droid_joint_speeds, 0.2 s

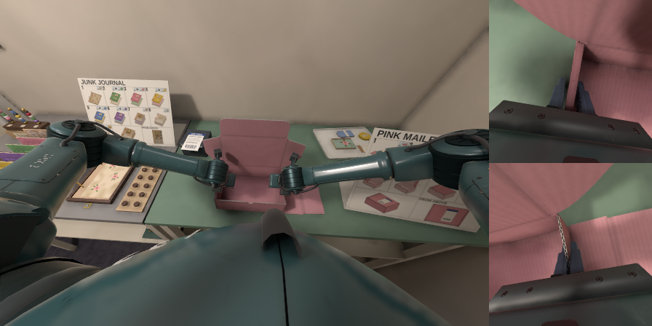R joints 82 21 -123 99 -140 56 100, 481 -75 23, 48 4 -87, 7 -100 0, 2. L joints 72 36 -111 106 -142 72 90, 450 165 22, 41 15 -90, 5 -99 -14, 20. Torso joints 454. Base. Head 9 50. Camera 101 12 578, 64 10 -76, 16 -99 0

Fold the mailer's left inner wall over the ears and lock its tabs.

[0.00, 0.00, 0.00, 0.01, -0.01, 0.01, 0.01, 1.00, 0.03, 0.09, 0.05, 0.10, 0.02, -0.05, 0.01, 0.54, 0.000, 0.000, 0.000, 0.00, 0.00, 0.00]
